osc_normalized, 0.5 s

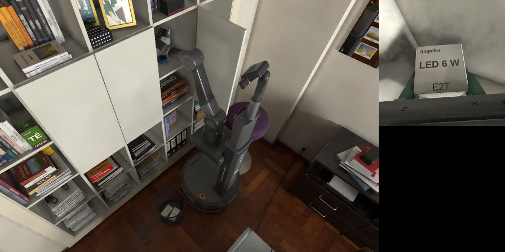R 690 -108 1317, 30 -65 -70, -90 -43 1, 59. Camera -512 827 2237, 43 -43 -79, -69 -72 2

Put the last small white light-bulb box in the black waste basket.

[-0.033, 0.032, 0.190, 0.000, 0.000, 0.000, 0.00]
